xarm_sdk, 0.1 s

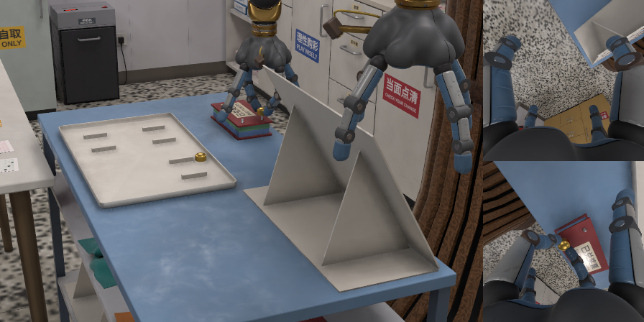R 372 -320 69, 0 0 -100, 15 -99 0, 18, tips 0 -19 177, 124 0 174, -1 19 177, -117 0 177. L 613 451 298, 0 0 -100, 0 -100 0, 195, tips 0 110 179, 110 0 179, 0 -110 179, -110 0 179. Base. Camera 1330 1234 689, -46 -80 -38, -87 50 1
right.set_servo_cartesian([372.1, -320.0, 68.8, 179.9, 0.0, 8.7])
right.set_gripper_position(79)
right.move_thumb(0.0, -18.7, 176.9)
right.move_index(124.5, 0.0, 173.9)
right.move_middle(-0.5, 18.9, 176.8)
right.move_ring(-116.9, 0.0, 176.9)
left.set_servo_cartesian([613.0, 451.4, 298.5, -179.9, 0.1, 0.0])
left.set_gripper_position(850)
left.move_thumb(0.0, 109.7, 178.8)
left.move_index(109.8, 0.0, 178.8)
left.move_middle(0.0, -109.8, 178.8)
left.move_ring(-109.8, 0.0, 178.8)
base.move(0.0, 0.0, 0.0)

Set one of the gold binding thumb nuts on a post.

right.set_servo_cartesian([370.8, -320.5, 65.9, 179.9, 0.0, 8.7])
right.set_gripper_position(14)
right.move_thumb(0.0, -3.3, 167.6)
right.move_index(129.9, 0.0, 170.7)
right.move_middle(-0.4, -4.1, 162.5)
right.move_ring(-116.5, 0.0, 177.0)
left.set_servo_cartesian([612.7, 451.3, 298.5, -180.0, 0.1, 0.0])
